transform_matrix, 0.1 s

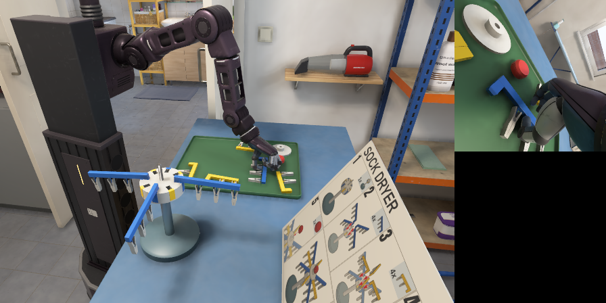R 7 -632 6, -29 -11 -95, 25 -97 3, 12, tips 14 22 91, 14 57 91, 5 36 62, -8 34 55, -18 33 50. Base. Camera -759 -845 556, 78 35 -52, 40 -91 -1
matrix: 0.924 0.250 -0.291 0.007 0.229 -0.968 -0.106 -0.632 -0.308 0.031 -0.951 0.006; gripper: 0.012; thumb: 0.014 0.022 0.091; index: 0.014 0.057 0.091; middle: 0.005 0.036 0.062; ring: -0.008 0.034 0.055; little: -0.018 0.033 0.050
base: 0.000 0.000 0.000

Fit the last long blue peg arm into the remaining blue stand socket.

matrix: 0.923 0.251 -0.292 0.007 0.229 -0.968 -0.107 -0.631 -0.309 0.032 -0.951 0.001; thumb: 0.015 0.021 0.090; index: 0.014 0.058 0.091; little: -0.018 0.032 0.050
